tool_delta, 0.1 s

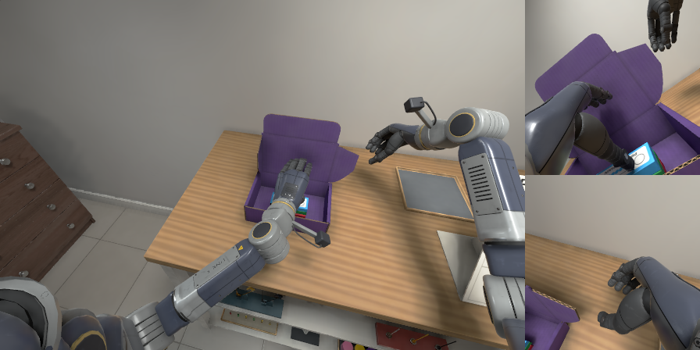R 307 402 503, -49 87 13, 26 0 97, 44, tips 15 17 124, 21 76 125, 4 77 125, -12 78 122, -27 80 109. L 113 472 450, 28 66 70, -24 75 -61, 96, tips 15 11 123, 21 -105 125, 4 -105 126, -13 -106 122, -28 -103 103. Base. Head 12 44. Camera 575, 0 70 72, 100 0 0

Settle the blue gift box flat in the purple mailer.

R500500500500500500501t500499500i500500500m500500500r500500500l500500500 L500504508500500500500t500500500i500500500r500500500l500499500 B500500500
